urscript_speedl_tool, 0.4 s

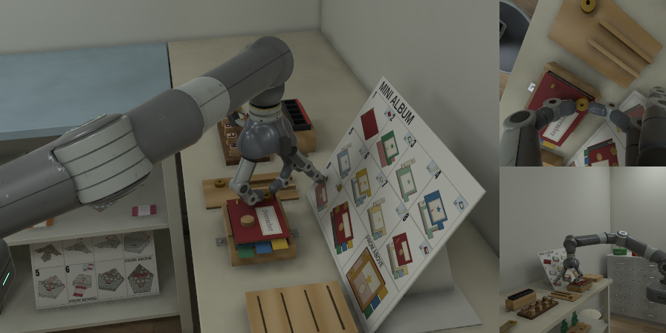R 14 685 1023, 0 100 0, 78 0 63, 17, tips 0 -22 158, 30 118 163, 0 19 159, -30 117 164. Base. Camera 746, -2 52 86, 100 3 0

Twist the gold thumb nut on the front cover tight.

speedl(in_tool([0.000, 0.000, 0.000, 0.00, 0.00, -0.54]), a=5)
rq_move(225)
set_thumb([0.000, -0.009, 0.003])
set_index([0.000, -0.004, 0.003])
set_middle([0.000, 0.014, 0.004])
set_ring([0.000, -0.005, 0.007])
set_base([0.000, 0.000, 0.000])
